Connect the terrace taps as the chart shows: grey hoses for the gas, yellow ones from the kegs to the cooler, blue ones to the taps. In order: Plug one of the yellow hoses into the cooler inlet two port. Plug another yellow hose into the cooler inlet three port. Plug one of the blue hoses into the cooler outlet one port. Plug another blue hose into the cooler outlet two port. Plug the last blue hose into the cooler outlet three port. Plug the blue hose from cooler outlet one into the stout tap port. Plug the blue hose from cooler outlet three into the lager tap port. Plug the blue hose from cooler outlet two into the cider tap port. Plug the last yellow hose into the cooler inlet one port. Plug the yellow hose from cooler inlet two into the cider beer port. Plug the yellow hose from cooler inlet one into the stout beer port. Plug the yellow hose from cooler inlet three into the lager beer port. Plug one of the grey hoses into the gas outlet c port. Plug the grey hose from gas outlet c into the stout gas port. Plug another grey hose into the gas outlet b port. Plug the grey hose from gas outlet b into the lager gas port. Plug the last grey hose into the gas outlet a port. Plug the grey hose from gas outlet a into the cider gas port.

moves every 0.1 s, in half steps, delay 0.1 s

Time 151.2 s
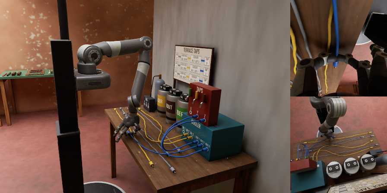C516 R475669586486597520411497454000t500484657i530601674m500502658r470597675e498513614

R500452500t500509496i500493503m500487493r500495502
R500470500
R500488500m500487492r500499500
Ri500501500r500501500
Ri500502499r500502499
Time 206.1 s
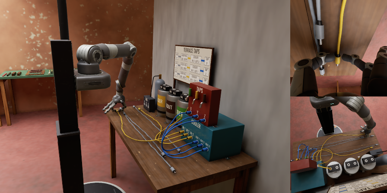C516 R438671707487599511409492459019t500478657i530622659m500519660r470623658e470525641

R500512500
hold
Rt500500501
hold
Rt500503501i500502498m500496500
R500502496t500504501m500495500
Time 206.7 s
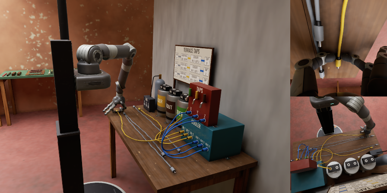C516 R438673707487599511409493459016t500479657i530622659m500519660r470623658e469527642

Rt500504501m500495500
Rt500503501i500503497m500495500
R498502496t500503501m500495500
Rt500503501m500495500
Rt500499500m500499499
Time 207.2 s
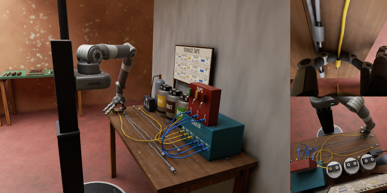C516 R439673707487598512409493459006t500483658i530621660m500512661r470623658e469527642

Rt500506497i500502498m500488493r500499500
R498502498t500513493i500499501m500478486r500496503
R500488498t500517489i500495504m500473480r500493506
R500472498t500515491i500493506m500476483r500493505
R500450500t500511494i500491507m500482488r500493505e512460490
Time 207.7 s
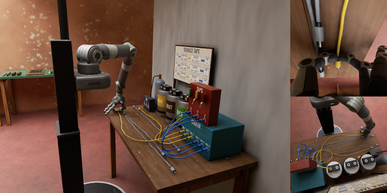C516 R438670706487598511409493459000t500487655i530616664m500506658r470614666e469524641

R500438500t500507497i500491506m500488493r500492505e514454488
R502446500t500507497i500494504m500488493r500492505
R500462500t500509496m500485491r500494504
R498480500i500496502m500485491r500494503
R500494500t500507497m500488493r500496502
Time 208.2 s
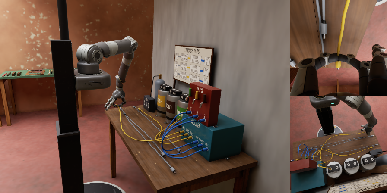C516 R438658706487598512409493459000t500487656i530607671m500507659r470604672e472515639

Ri500496502
Ri500496502r500497501
R500496500i500496502
R500482500i500496502r500497501
R502464498i500497501r500496501
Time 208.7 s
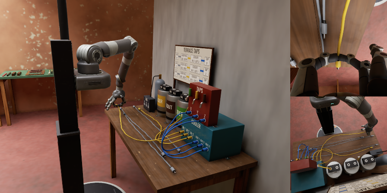C516 R438658706487598511409493459000t500487657i530600674m500507659r470598675e472515639

R512438494496498496500i500497501
R526418488494496492500i500497501r500498501
R550414481488492486500t500508496i500497501m500486492
R574422469482486478500t500510495m500484490
R589432463478484474500t500512494m500481488
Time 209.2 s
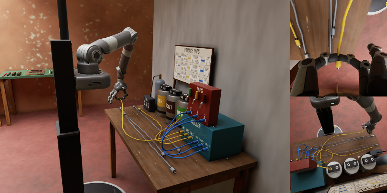C516 R447639703495600505411498455000t500487657i530595676m500507659r470595676e472500635

R595438463478484472500t500514492m500479485
R597440461476484472500t500515491m500476483
R597440459476484470500t500516489m500474480
R597440461476482470500m500474481
R597440459476482470500t500516489m500474481
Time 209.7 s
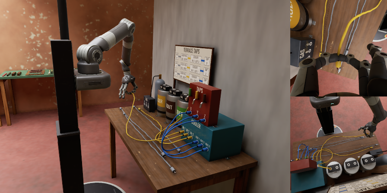C516 R474622692521597487420510441000t500488657i530595676m500506659r470594676e467486631

R599442459478484470500
R599444459478484468500
R599446459476482468500
R599446459476482468500
R601448457476484468500e484488500
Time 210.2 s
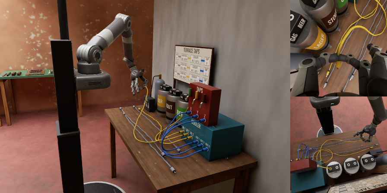C516 R501606680550583475435517426000t500488657i530595676m500506659r470594676e461477630

R601448457476484468500e488492500
R603450455476482468500
R603452455476482468500
R601452457476482468500
R603454455476482468500
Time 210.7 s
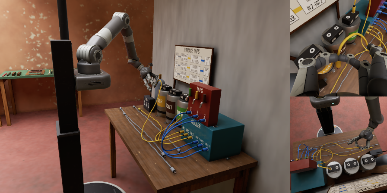C516 R529592668575560471453516413000t500488657i530594676m500506659r470594676e458474629

R605454455476482468500
R605454455478482468500
R601456455478482468500
R595464457478482470500e512522508
R580486465482484474500
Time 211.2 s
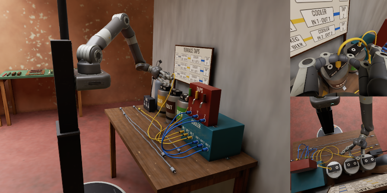C516 R558579656592530475472508404000t500488657i530594676m500506659r470594676e457476631

R562512475486488480500
R534528486
R512532496496496496500
R502520498
R500508498500500498500
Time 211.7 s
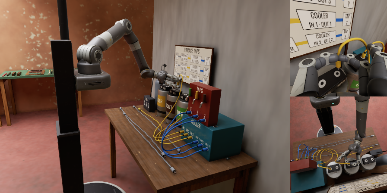C516 R569583652597517480480502402000t500488657i530594676m500506659r470594676e462486635

hold
hold
hold
hold
hold
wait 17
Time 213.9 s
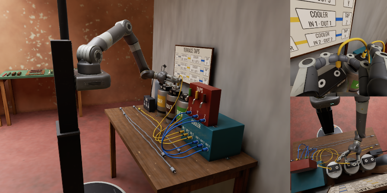C516 R569583652597517480479503402000t500488657i530594676m500506659r470594676e462487635

hold
hold
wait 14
R496508502
R494516504
R492518506502498500500t500515491m500477484
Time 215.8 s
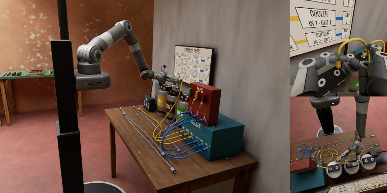C516 R568584652597517480479503402000t500488657i530594676m500506659r470594676e462487635

R494518506t500517489m500474481
R498518500500500500500
R504514498
R508512498
R508514498t500515491m500477484
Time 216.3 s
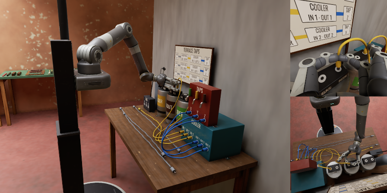C516 R568589653597517480480504402000t500488657i530594676m500506659r470594676e462491637

R504516498t500512493i500498501m500481488r500498501
R500514500t500509495i500496502m500485492r500496502
R498508500i500498501m500486492r500498501
Rt500511494m500483490r500500499
Rt500513492i500502499m500481487r500502499
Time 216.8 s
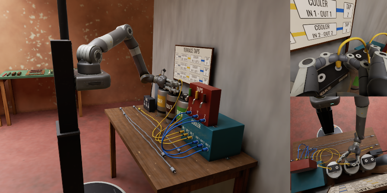C516 R569592653597517480480504402000t500488658i530592677m500506660r470592678e463494638

Rt500514491m500478485
Rt500516490m500476483
Rt500517488m500474480r500501500
R500504500
R500512500
R498522498
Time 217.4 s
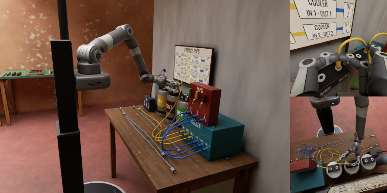C516 R569592653597517481480504402000t500488658i530594676m500506659r470595677e463494638

R498528498e510520502
R498528500
R496532500
R496530502
R494528502t500517489
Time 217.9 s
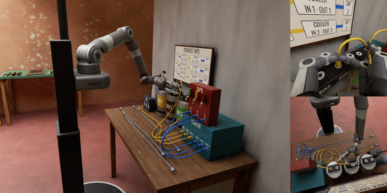C516 R569595653597516480479505402000t500488657i530594676m500506659r470595677e464497639

R492528500
hold
R492528502
hold
hold
R494518502
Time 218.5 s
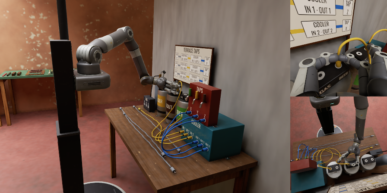C516 R569595653597516480479505402000t500488657i530594676m500506659r470595677e464497639

R494510502
R496500502
R498492502
R498490502
hold
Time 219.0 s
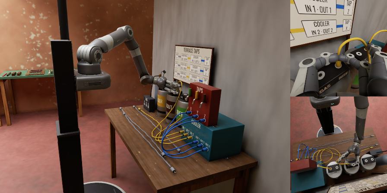C516 R569594653597517480480503402000t500488657i530594676m500506659r470595677e464496638

R500492500
hold
R500496498
R498510498
R496522500
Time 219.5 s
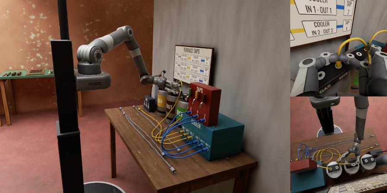C516 R569594653597517481480504402000t500488657i530594676m500506659r470595677e463496638

R494524500t500516490m500475483r500499500
R494526500t500516489m500475482
Rt500517489m500474481
R494524500r500501500
R496514500
R498504500
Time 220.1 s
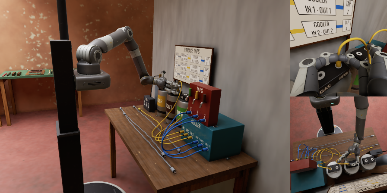C516 R569595653597516480479505402000t500488658i530594676m500506659r470594677e464497639

R500502500
R498502500
Rt500515490m500476483r500499500
Rt500513492i500498501m500480487r500498500
Rt500511493i500499500m500482488r500499500
R496502500t500506495i500507497m500489492r500508496
R490500502t500497499i500520489m500503498r500517491
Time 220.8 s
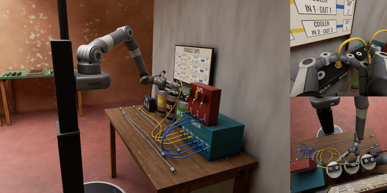C516 R569595653597517481480504402000t500488658i530593677m500506660r470593677e463496639

R470492506t500491501i500520489m500513500r500523487e488484500
R444480511t500491501i500520487m500513500r500519487e474470502
R418462517502500500500t500493500i500514489m500510501r500515488
R406458523506504500500t500497500i500509492m500504501
R422480531522510504500
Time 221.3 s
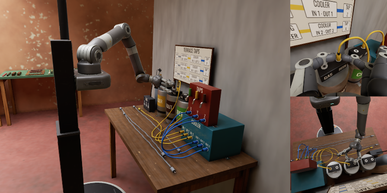C516 R557590655597517481480504402017t500479658i530621660m500519660r470619661e457490639

R445512539540518507500i500503497
R463530541550522509500i500503497
R467536544552522509500i500503497r500501500e522504492
R467534542552520509500i500506494
R467536542552520511500
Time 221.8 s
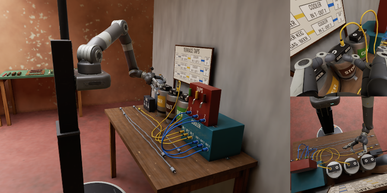C516 R541593666592531476465536414019t500478658i530618663m500520660r470625656e455486638

R469536542552520511500
R469536542552520511500
R469536540550520511500
R469536542550520511500
R469538542550522511500e528510490
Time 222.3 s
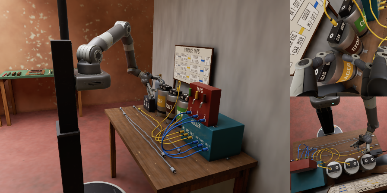C516 R532603677583551478446567450019t500478658i530619662m500520660r470625657e460488637

R467540542550522511500e528512490
R467540542550524511500e524514492
R465540542550524511500i500503497
R465542542548526513500
R465544544548526513500i500506495
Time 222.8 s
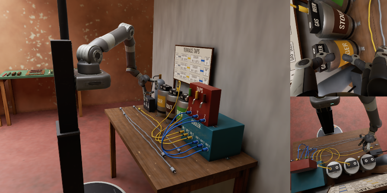C516 R523615689574566488433575499019t500478658i530619662m500520660r470625657e466492636

R465546544548526513500
R463546543546528515500i500508493
R465546546546528515500i500503497e524536498
R465548544546528515500
R463550543544530517500
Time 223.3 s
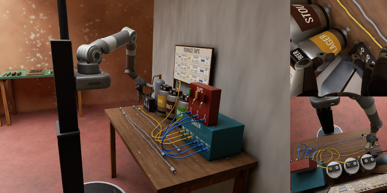C516 R513628702564577501433556549019t500478658i530625657m500520660r470625657e471500636

R461550545544530517500
R463550545544530517500
R463550545544530517500
R463552543544530517500
R463554543542530517500e510554500
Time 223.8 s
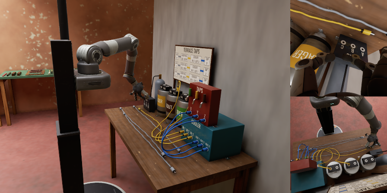C516 R503641715555582516448518584019t500478658i530625657m500520660r470625657e474512637

R473556538536524512500e506562504
R484562530526516508500e500564504
R496566520516508506500
R508568510
R514564504502498500500
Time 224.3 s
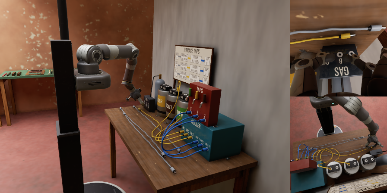C516 R497658725550582528467488594019t500478658i530625657m500520660r470625657e474529639

R510558502
R506546500
R500532500
R496516500500492498500
R492506498502484500500
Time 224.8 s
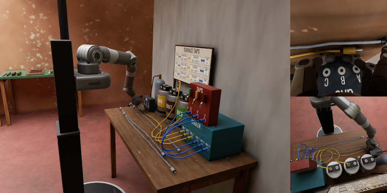C516 R499671726550582529467487594019t500478658i530625657m500520660r470625657e471542639

R488508498502478500500
R484506498500474500500t500500499e522492486
R480506498500470500500e524492484
R478506498502470502500
R478506498502470502500t500501500
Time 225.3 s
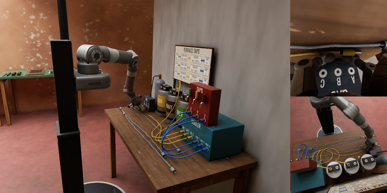C516 R496672726544581538448488585019t500478658i530625656m500520660r470625657e475539637

R480506498502470500500
R478506498502470500500
R478506498500472502500t500502500
R482506500500476502500
R486504500502482502500m500499500
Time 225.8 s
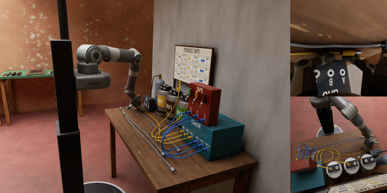C516 R490671725532581548428488568020t500477658i530625656m500520660r470625657e480536634

R494490502502488502500
R500474502500490502500t500503500
R504460500498484500500t500502500
R506454496494476500500t500499500
R504470494490474500500t500499500
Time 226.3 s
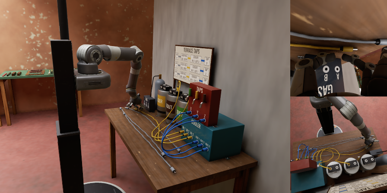C516 R489666726524582552419488557016t500480658i530625657m500519660r470625657e483530632

R500486496490474500500
R496494498490474500500
R498494498490478500500
R498496498494486500500
hold
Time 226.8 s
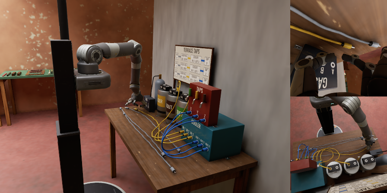C516 R489662725512586549407492537017t500479658i530625657m500519660r470625657e478521635

hold
hold
hold
hold
R498498496496490500500
